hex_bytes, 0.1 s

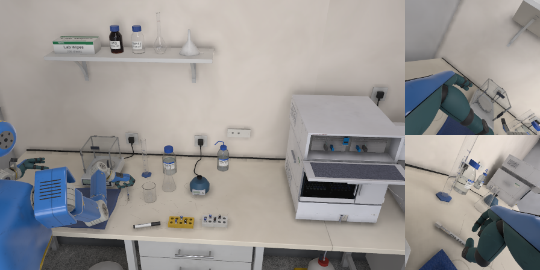R -433 1194 1557, 11 97 20, 96 -15 22, 9, tips 17 30 106, 18 64 108, 6 44 74. L -793 941 1420, 83 27 50, 54 -12 -83, 96, tips 15 12 123, 21 -106 124, 4 -106 125. Base. Camera 2131, 0 48 88, 100 0 0

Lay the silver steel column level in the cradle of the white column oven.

7EB80287081E80B809E58800800800800800800800800800800800800800800800000800800800800800800800800800800800800
